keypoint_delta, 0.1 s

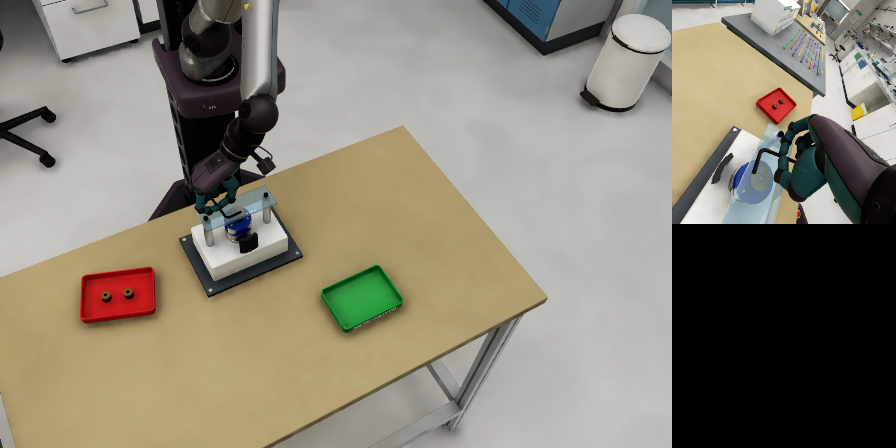R -189 1106 852, 3 100 -5, -90 0 -44, 0, tips 18 37 106, 22 51 107, 6 45 62, -10 43 56, -22 42 51. Base. Camera 1255, 4 80 60, 100 -5 0

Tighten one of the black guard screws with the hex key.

R500499500501500501501500501t501506497i499495497m500500500r500499500l500500500 B500500500
